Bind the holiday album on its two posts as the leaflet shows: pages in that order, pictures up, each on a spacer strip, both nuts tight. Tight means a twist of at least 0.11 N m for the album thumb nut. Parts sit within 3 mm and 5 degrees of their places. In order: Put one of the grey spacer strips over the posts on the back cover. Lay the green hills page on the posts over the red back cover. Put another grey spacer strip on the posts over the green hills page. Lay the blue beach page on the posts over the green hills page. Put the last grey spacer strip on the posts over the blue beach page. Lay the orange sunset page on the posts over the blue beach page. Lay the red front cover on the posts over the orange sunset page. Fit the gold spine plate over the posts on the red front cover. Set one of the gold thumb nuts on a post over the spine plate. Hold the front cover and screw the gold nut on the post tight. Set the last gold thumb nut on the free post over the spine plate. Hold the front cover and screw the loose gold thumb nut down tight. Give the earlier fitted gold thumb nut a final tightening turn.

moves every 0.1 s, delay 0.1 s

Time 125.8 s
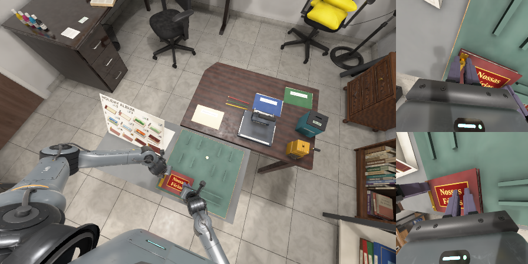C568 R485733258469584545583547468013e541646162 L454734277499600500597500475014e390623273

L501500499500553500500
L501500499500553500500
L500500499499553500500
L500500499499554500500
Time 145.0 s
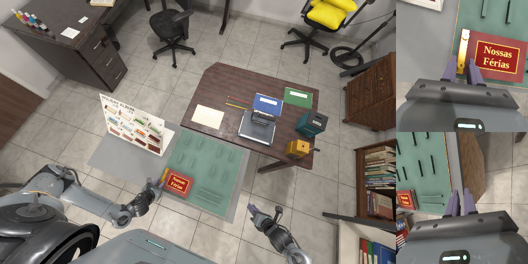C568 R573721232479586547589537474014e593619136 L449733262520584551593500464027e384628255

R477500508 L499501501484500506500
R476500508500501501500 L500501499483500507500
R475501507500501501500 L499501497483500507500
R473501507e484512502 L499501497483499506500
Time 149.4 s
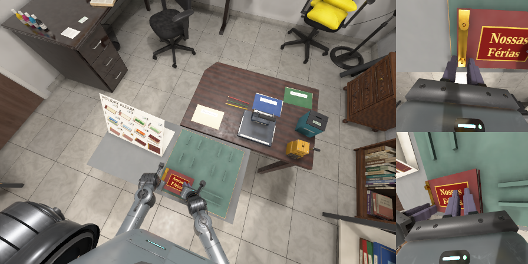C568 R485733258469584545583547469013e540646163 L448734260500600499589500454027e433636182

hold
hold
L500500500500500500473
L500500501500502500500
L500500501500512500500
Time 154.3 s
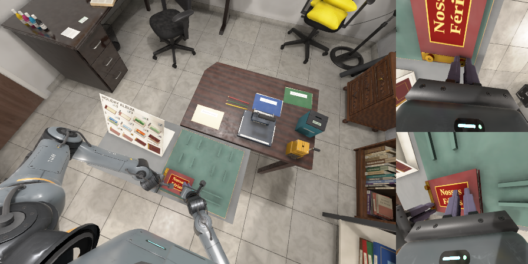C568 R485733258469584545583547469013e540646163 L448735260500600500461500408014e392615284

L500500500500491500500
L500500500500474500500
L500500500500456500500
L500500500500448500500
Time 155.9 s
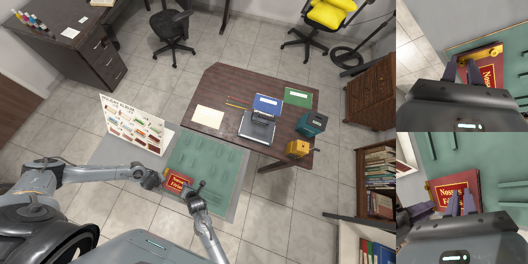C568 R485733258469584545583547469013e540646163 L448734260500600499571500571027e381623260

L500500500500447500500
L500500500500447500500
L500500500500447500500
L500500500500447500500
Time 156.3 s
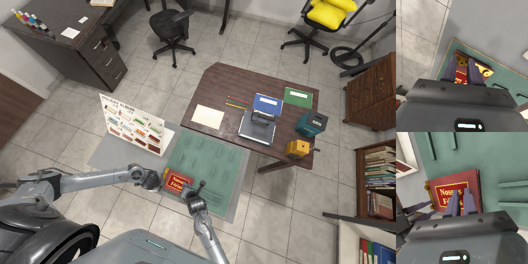C568 R485733258469584545583547469013e540646163 L448734260500600500496500600027e379626251

L500500499500447500500
L499500500500447501500
L500500500500447500500e504508472
L500500500500447500500
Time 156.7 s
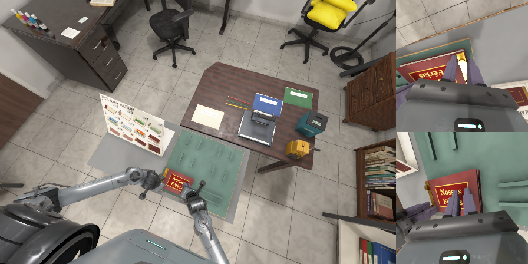C568 R485733258469584545583547469013e540646163 L448734260500600499424500565027e380629238

L500500500500447500500
L500500500500447500500
L500500500500448500500
L500500500500448501500
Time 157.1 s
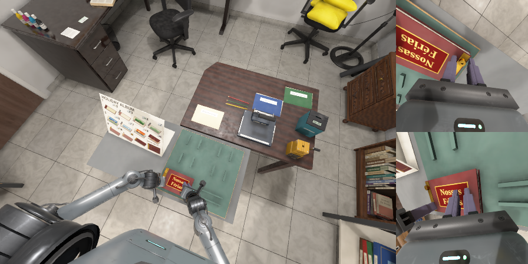C568 R485733258469584545583547469013e540646163 L448734260500600499401500489027e384632223

L500500500501447501500e522506461
L500500500501447500500
L500500501501448500500e527503465
L501500501500448500500
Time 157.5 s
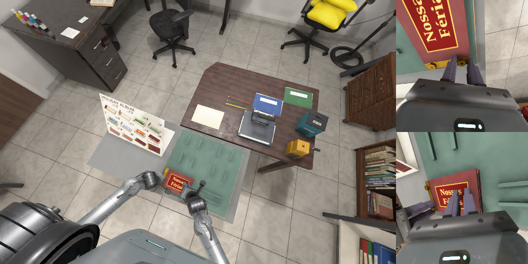C568 R485733258469584545583547469013e540646163 L448734260500600500441500419027e394635204

L501499501500448500500e532502472
L500499500500448501500
L499500501501447501500
L501500500501447500500e535500481
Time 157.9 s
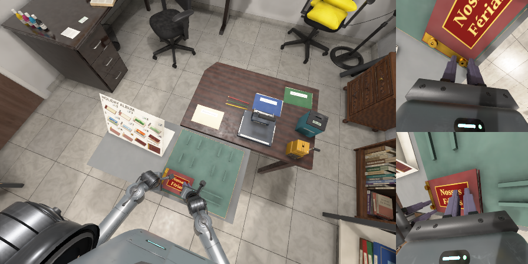C568 R485733258469584545583547469013e540646163 L448734260500600499519499402027e410637191

L501500500501448500500
L500500501500448500500
L500500500500452501473e533500493
L500500501500471501500
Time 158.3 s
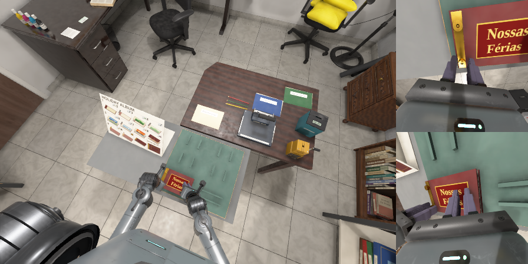C568 R485733258469584545583547469013e540646163 L448734260501600499585499447027e429636183

L499500501500495500500
L500500500500523500500
L500500500501544500500
L500500500500552500500
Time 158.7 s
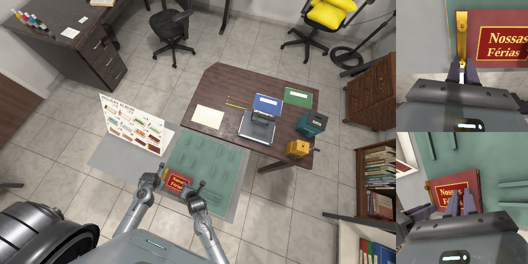C568 R485733258469584545583547469013e540646163 L448734260500600500580500440015e430636183

L500500500500555500500
L500500500500555500500
L500500500500554500500e459499523
L500500501500554500500
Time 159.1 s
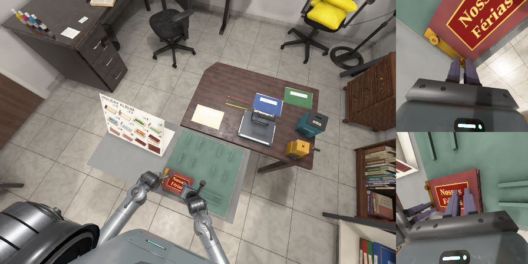C568 R485733258469584545583547469013e540646163 L448734260500600500510500401015e414636188

L500500501501554500500
L500500501501554500500e464497534
L500500501500554500500
L500500501500554500500e470495541
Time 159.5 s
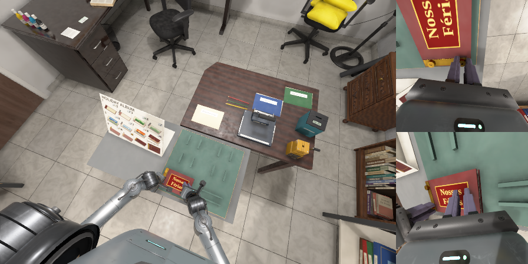C568 R485733258469584545583547469013e540646163 L448734260500600500434500425015e397636201

L500500501500554500500
L500500501500554500500
L500500501500554500500
L501500501500554500500
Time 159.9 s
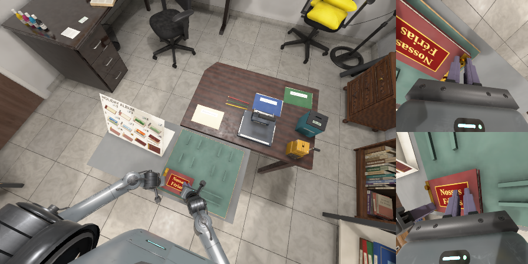C568 R485733258469584545583547469013e540646163 L448735260500600499400500498015e385633219

L501500500500554500500e488491543
L501500500500554500500
L501500500500554500500
R501503499 L501500500500554499500
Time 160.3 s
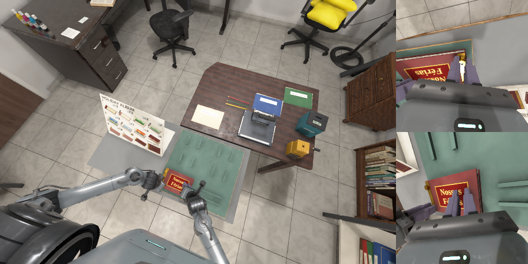C568 R485733258469584545583547469013e540646163 L448735260499600500431500572015e380629237

L501500500500553499500
L501500500500553500500
L501500500500553500500
L501500500500553500500
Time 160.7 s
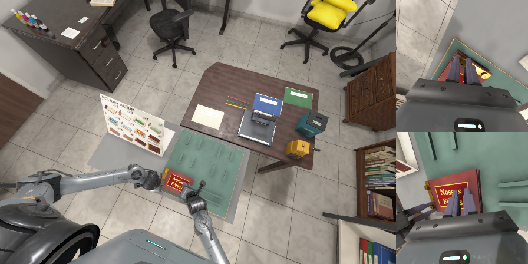C568 R485733258469584545583547469013e541646163 L448735260500600500507500600015e379626249

L501500500500553500500
L501500500500554500500
L501500500500554500500
L501500499500553500500
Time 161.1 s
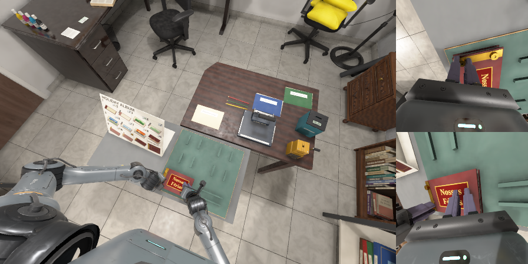C568 R485733258469584545583547469013e541646163 L448735260500600500578500563015e381623259

L501500499500553500500
L501500499500554500500
L501500499499553500500
L501500499499553500500
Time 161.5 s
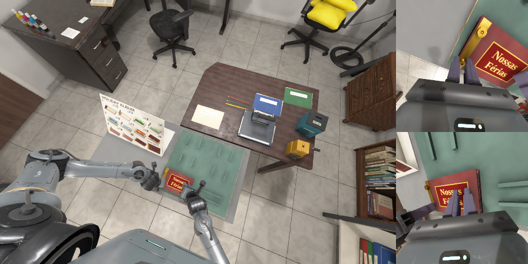C568 R485733258469584545583547469013e541646163 L448735260500600500599500485015e383621267

L501500499500553500500
L501500499500553499500
L501500499500554500500
L501500499500554500500
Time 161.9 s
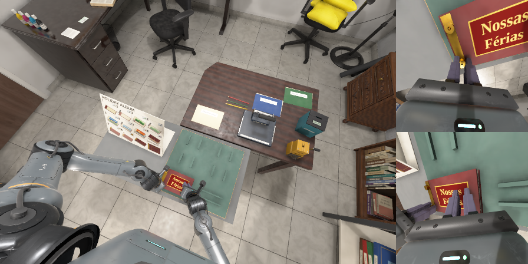C568 R485733258469584545583547469013e541646163 L448735260500600500556500417015e386618274

L500500499499553500500
L501500499499553500500e514493520
L500500500500550500500e516492522
L500500500500530500500
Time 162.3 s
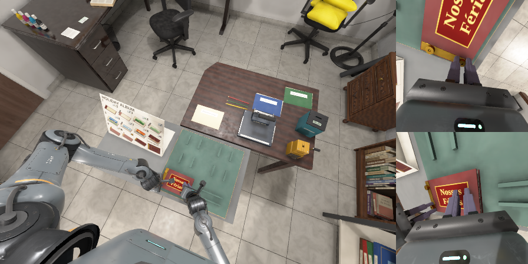C568 R485733258469584545583547469013e541646163 L448735260500600500478500402015e391616282

L500500500500510500500
hold
hold
L500500500500497500512
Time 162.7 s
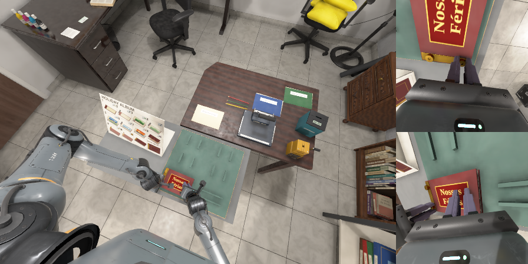C568 R485733258469584545583547469013e541646163 L448734260500600500461500408015e393614285

L500500500500492500500
L500500500500474500500
L500500500500455500500
L500500500500448500500
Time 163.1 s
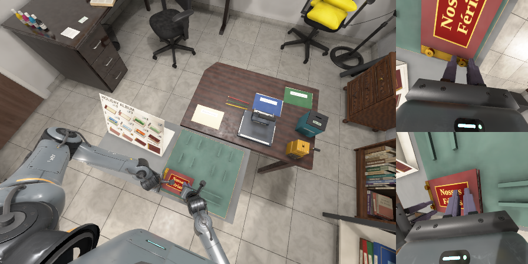C568 R485733258469584545583547469013e541646163 L448734260500600500489500401027e392615283

L499500500500447500500
L500500500500447500500
L500500500500447500500
L500500500500447500500
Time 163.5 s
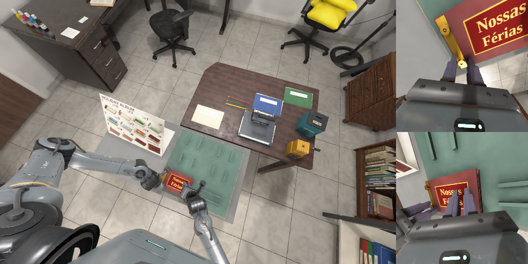C568 R485733258469584545583547469013e541646163 L448734260500600500565500424027e387618276

L499500500500447500500
L500500500500447500500
L500500500500447500500
L500500500500447500500
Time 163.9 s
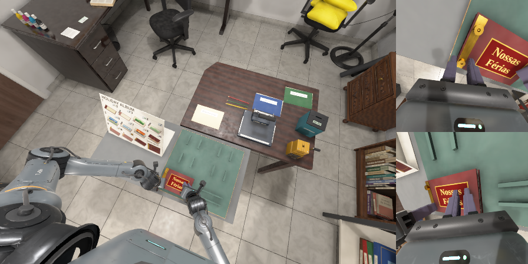C568 R485733258469584545583547469013e541646163 L448734260500600499600500496027e383620269

L500500500500447500500
L501500500500447500500
L500500499500447500500e497505485
L500500500500447500500
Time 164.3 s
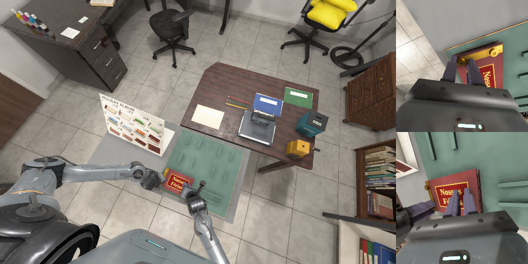C568 R485733258469584545583547469013e541646163 L448734260500600499571500571027e381623261

L500499501500447500500
L500500499500447501500
L500500499500447501500
L500500500500447500500
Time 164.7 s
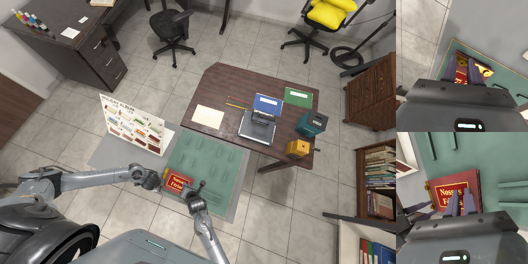C568 R485733258469584545583547469013e541646163 L448734260500600500496500600027e379625253

L499500500500447500500
L500500500500447500500
L501500500501447500500
L500500500501447500500
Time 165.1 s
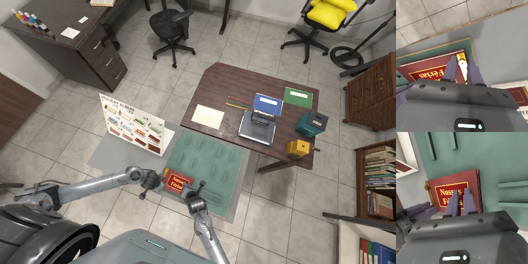C568 R485733258469584545583547469013e541646163 L448734260500600500424500565027e379628241

L500500499500447500500e506507467
L500500500500447500500
L500500501500447500500
L500500499500448500500
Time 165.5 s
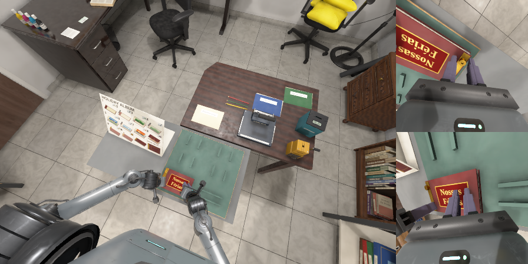C568 R485733258469584545583547469013e541646163 L448734260500600500401500489027e383632226

L500500500500448500500e519506461
L500500500500447500500
L500500500501447501500
L501500500501448501500
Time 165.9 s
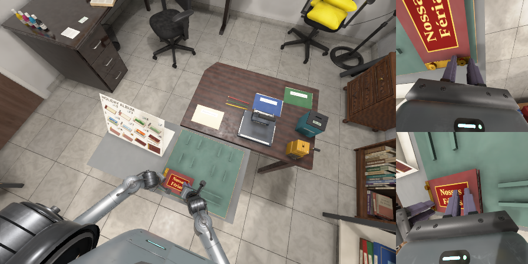C568 R485733258469584545582547469013e541646163 L448734260500600499441500419027e392635207

L501500501500448500500e531503469
L500500500500448500500
L500499500501448500500
L501500500501448500500e534500479
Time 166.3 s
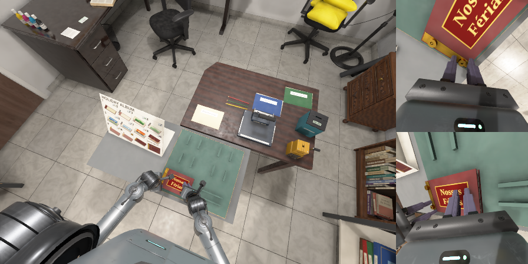C568 R485733258469584545582547469013e541646163 L448734260500600499519499402027e407636192

L501500501500447501500e543500482
L500500501500447501500
L501500500501452500473e538499490
L499500500501471501500
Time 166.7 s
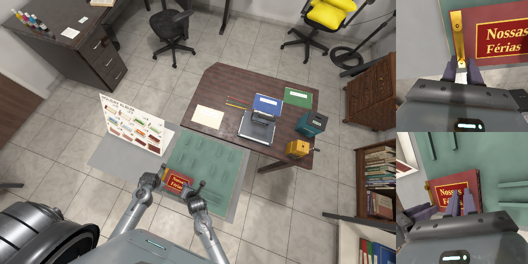C568 R485733258469584545582547469013e540646163 L448735260501600499585499447027e427636184

L499500501500495501500e506500500
L501500501500523500500
L501500501500544500500
L501500501500553500500
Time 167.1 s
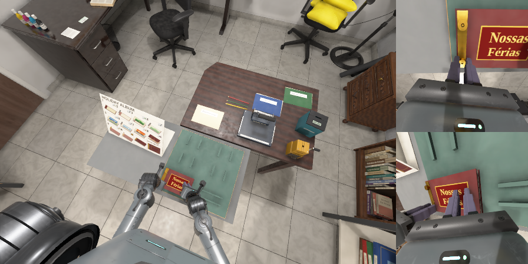C568 R485733259469584545582547469013e540646163 L448735260500600500580500440015e430636183

L501500501500554500500
L501500500500554500500e459500518
L501500500500554499500
L501500500500554499500e462499526
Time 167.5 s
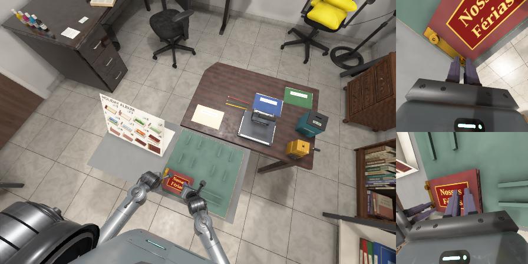C568 R485733259469584545583547469013e541646163 L448734260500600500510500400015e413636189

L501500500500553500500
L501500500500553500500
L501500500500553500500
L501500500500553500500e470495540
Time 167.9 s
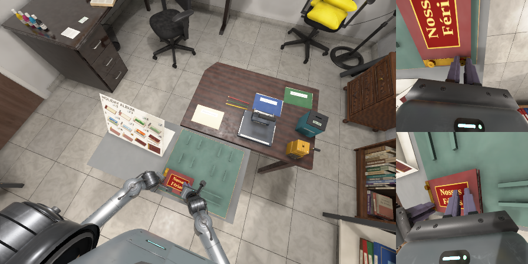C568 R485733258469584545583547469013e541646163 L448734260500600500433500426015e397636201

L501500499500553500500
L501500499500552500500
L501500499500552500500
L501500499500553500500
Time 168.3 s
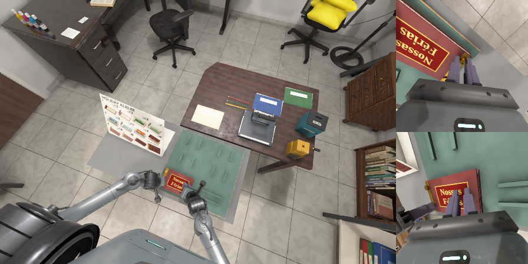C568 R485733258469584545583547469013e541646163 L448734260500600500400500499015e385633219

L501500499500553500500
L500500499500552500500
L500500499500552500500
L500500500500553500500
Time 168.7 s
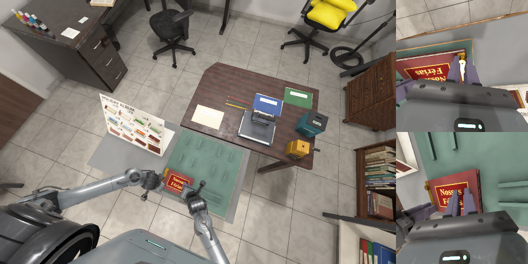C568 R485733258469584545583547469013e541646163 L448734260500600500431500572015e380629236

L500500500500553500500
L500500500500553500500
L500500500500553500500
L500500500500553500500
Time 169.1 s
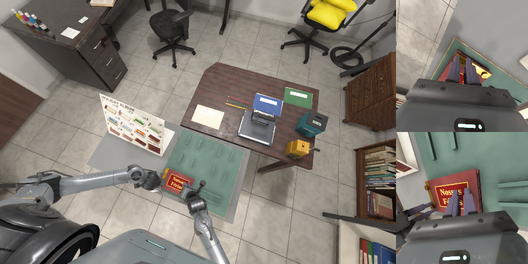C568 R485733258469584545583547469013e541646163 L448735260500600500507500600015e379626249

L500500500500553500500
L500500500500553500500
L500500501500553500500
L500500501500554500500e506494522
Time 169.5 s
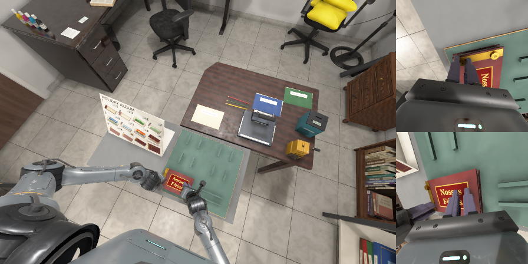C568 R485733258469584545583547469013e541646163 L448735260500600500578500563015e380623258

L500500501501554500500
L500500501501553500500
L501500501500553500500
L501500501500553500500
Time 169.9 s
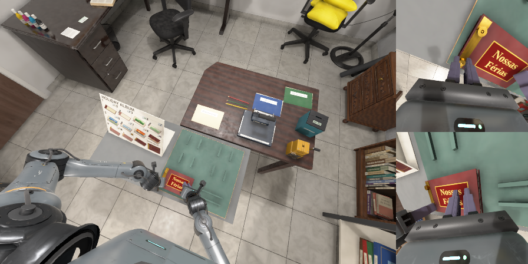C568 R485733258469584545583547469013e541646163 L448734260500600500599500485015e383621267

L501500501501553500500
L501500501501553500500
L501500501500553500500
L502500500500553500500
